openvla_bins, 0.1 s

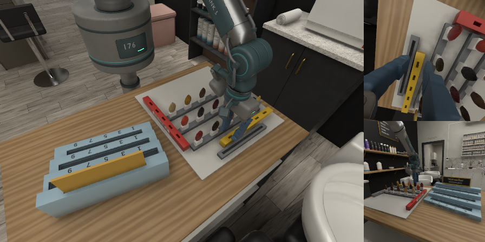R 146 22 606, -2 65 76, -60 -61 51, 34. Base. Camera 551, 2 -65 -76

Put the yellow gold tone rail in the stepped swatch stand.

128 130 130 128 128 128 96 128 128 128
